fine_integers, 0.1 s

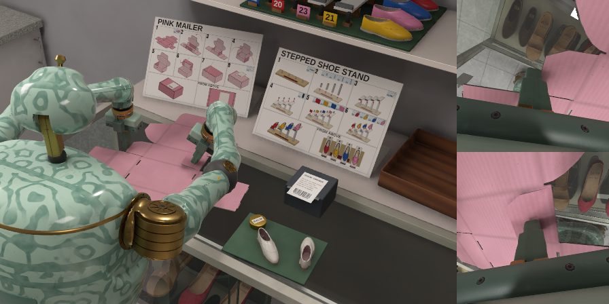R 626 -27 20, -4 42 -91, 7 -90 -42, 0. L 607 221 12, 0 0 -100, 8 -100 0, 0. Base. Camera -617 -700 1105, 73 33 -60, 42 -91 2
62602,-2671,1965,-27023,-1055,269,0,60745,22134,1204,-31387,-1228,-52,0,0,0,0

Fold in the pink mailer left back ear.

62679,-2530,1401,-26990,-1051,293,0,60915,21546,1499,-31752,-1252,-28,37,-5,10,7
